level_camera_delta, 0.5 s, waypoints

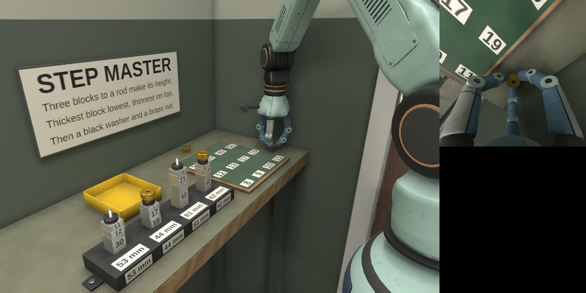R 154 341 854, 0 100 0, 34 0 94, 20, tips 0 -16 147, 16 9 146, -16 9 146. Base. Camera 354, 0 38 92, 100 1 0

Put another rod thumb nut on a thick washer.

R468458455500440499485t500511495i486492492m513492493 B500500500
